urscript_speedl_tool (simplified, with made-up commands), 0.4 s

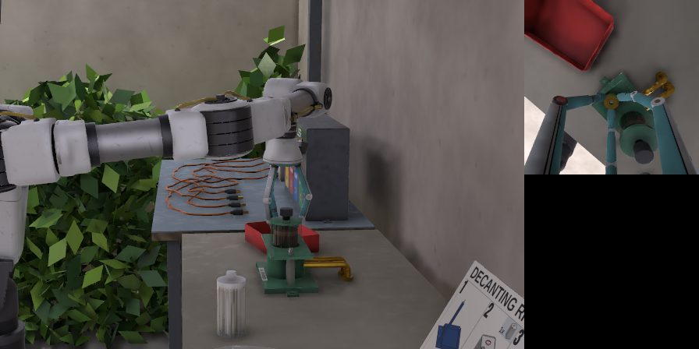R 45 434 1703, 0 100 0, 44 1 -90, 23, tips 0 -18 198, 15 9 199, -16 8 199. Camera 1377, 0 18 98, 100 0 0

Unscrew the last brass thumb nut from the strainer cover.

speedl(in_tool([0.000, 0.000, 0.000, 0.00, 0.00, 0.00]), a=5)
rq_move(214)
set_thumb([0.000, -0.047, 0.014])
set_index([0.058, 0.039, 0.023])
set_middle([-0.058, 0.031, 0.022])
